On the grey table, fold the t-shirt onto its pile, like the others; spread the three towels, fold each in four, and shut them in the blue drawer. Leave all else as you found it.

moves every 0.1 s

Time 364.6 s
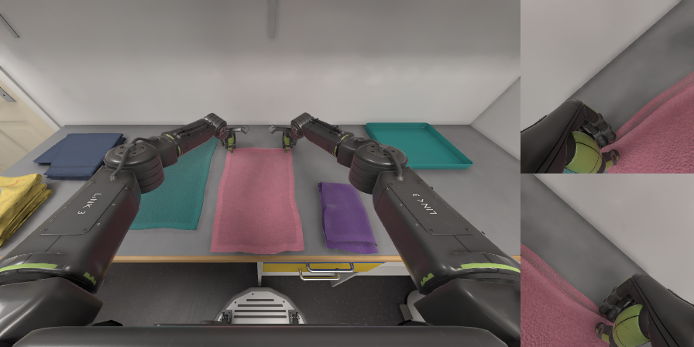C549 R529634406500600501493499600010t515533625i521558626m504558626r488557622l472559609e559568312 L465635404500600500493500400010t514467625i521442626m504442626r488444622l473442609e433567312 E500549

Rt500507499i500493499m500494499r500495500l500495500 Lt501493500i500507500m500506500r500505500l500505500
Rt500507499i500493499m500494499r500495500l500494500 Lt500493499i500507499m500506499r500506500l500505500
Rm500495500r500495500l500494500 Lt500492499i499508498m500507499r500506500l500505500
Rt500502499i500494499m500494500r500495500l500495500 Lt500495499m500507499l500505500
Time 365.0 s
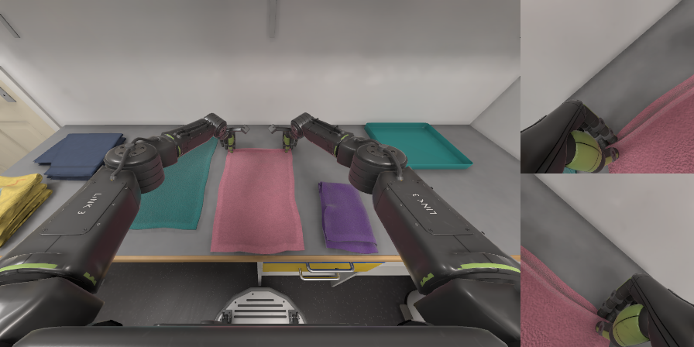C549 R529634406499600500493500600003t515535625i521553626m504554626r487550622l472553609e559568312 L465635405500600500493500400003t515465626i522447626m504447626r488450622l472448609e433567312 E500549

Rt500504499m500498499l501496500 Lt501486496i499508497m500504498
Rt502522493i499489496m501494497 Lt504468487i498518493m501509495
Rt505538482i498482491m501490494 Lt507454475i497526487m501513492r500501500
R501503497t507549471i497475486m501486492 Lt507451470i496528485m501515491
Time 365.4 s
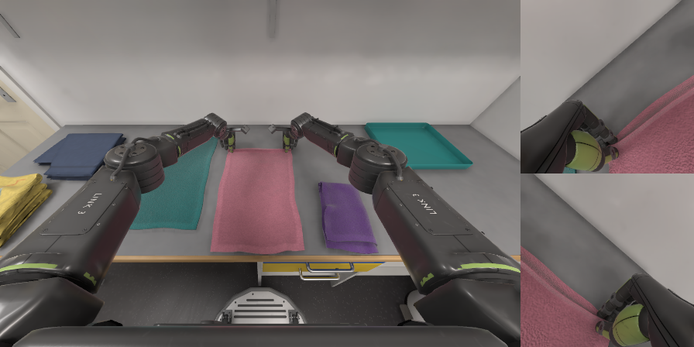C549 R529634406500600500493500600001t515536625i521551626m504552626r487547622l473549610e559568312 L466635405500600500493500400000t515463626i522449626m504448626r488453622l472451609e433567312 E500549

hold
hold
Rt506546472 Lt507452471
hold
R500502498 L500501498
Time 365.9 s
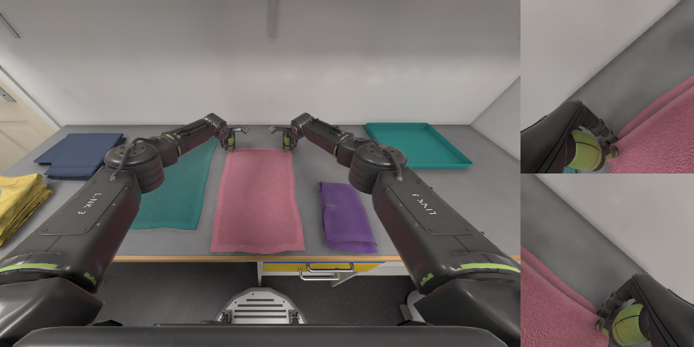C549 R529634406500600500493500600000t516537625i522552626m509552626r487547622l473549609e559568312 L465635405500600500493500400000t516462625i522448626m507447627r488453622l472452609e433567312 E500549

R500499498 L500497498
R500495497501500500500 L501493498501500500500
R500490496 L501489497
R500485495502499500500 L500485496502500500500m498516491
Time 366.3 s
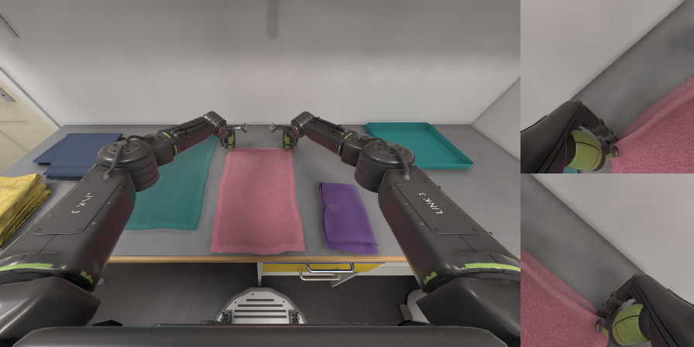C549 R529632404500600501493499600000t516537625i522552626m509552626r487547622l473549609e562566311 L466632404500600501493501400000t516462625i522448626m507447627r488453622l472452609e431565311 E500549

R500482494 L500482495502501500500
R499481493502500500500 L501481494502501500500
R499480493502499500500 L501479493
R500478492502499500500 L500477492502500500500
